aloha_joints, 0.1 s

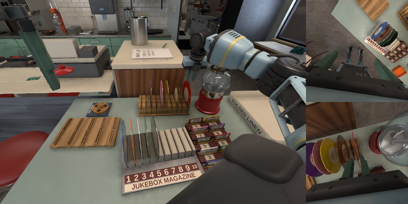R joints 113 61 -84 68 81 -90 36, 571 -545 223, 17 -11 -98, -50 -87 1, 20. L joints 138 16 -69 92 -59 115 -92, 362 48 465, 0 0 -100, 0 -100 0, 110. Torso joints 463. Base. Head -32 38. Camera 150 -46 553, 67 -42 -62, -53 -85 0
[2.410, 0.285, -1.210, 1.597, -1.023, 2.009, -1.613, 1.00, 1.976, 1.063, -1.470, 1.180, 1.414, -1.570, 0.625, 0.18, 0.463, 0.000, 0.000, 0.000, -0.560, 0.667]

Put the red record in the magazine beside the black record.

[2.410, 0.284, -1.210, 1.596, -1.023, 2.009, -1.614, 1.00, 1.956, 1.062, -1.470, 1.178, 1.412, -1.550, 0.627, 0.18, 0.463, 0.000, 0.000, 0.000, -0.559, 0.667]
